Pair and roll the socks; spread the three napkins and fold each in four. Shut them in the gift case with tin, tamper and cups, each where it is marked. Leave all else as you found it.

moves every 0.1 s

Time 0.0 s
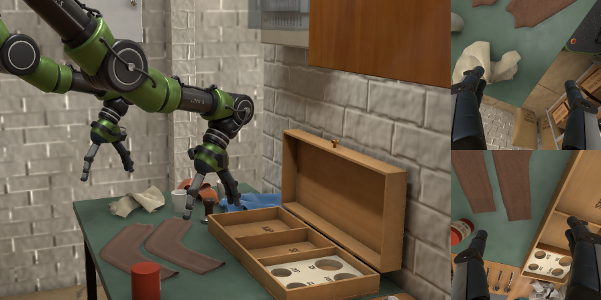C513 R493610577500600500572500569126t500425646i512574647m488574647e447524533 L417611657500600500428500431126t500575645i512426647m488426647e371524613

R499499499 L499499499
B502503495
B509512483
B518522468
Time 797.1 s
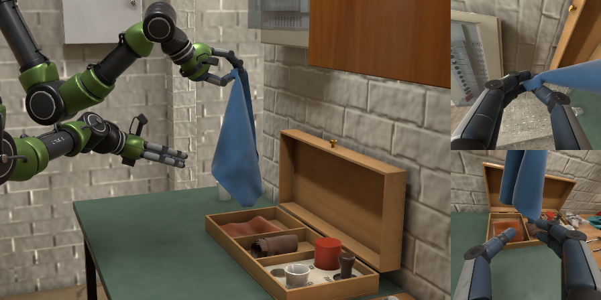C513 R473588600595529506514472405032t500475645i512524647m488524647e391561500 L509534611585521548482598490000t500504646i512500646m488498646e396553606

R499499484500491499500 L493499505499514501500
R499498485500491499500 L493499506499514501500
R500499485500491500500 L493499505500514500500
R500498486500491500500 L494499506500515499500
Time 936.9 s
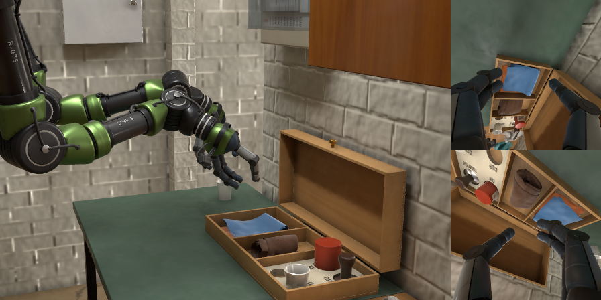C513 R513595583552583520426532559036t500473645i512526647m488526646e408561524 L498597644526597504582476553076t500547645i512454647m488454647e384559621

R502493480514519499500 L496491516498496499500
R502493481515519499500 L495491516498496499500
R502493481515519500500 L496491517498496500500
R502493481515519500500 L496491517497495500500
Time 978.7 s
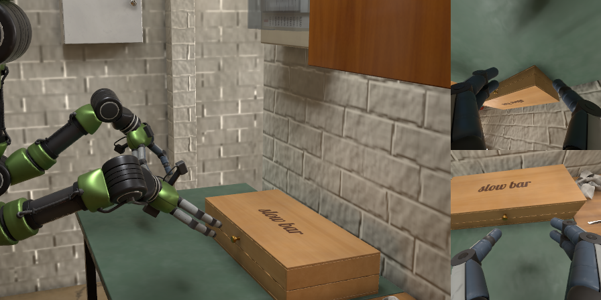C513 R490609550577557529535500406080t500451646i512547646m488548647e370598512 L456608636545587479541501591089t500554645i512448647m488447647e351602616

hold
hold
hold
hold
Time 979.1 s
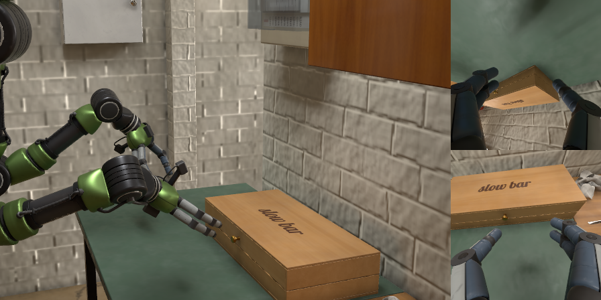C513 R490609550577557529535500406080t500451646i512547646m488548647e370598512 L456608636545587479541501591089t500554645i512448647m488447647e351602616

done
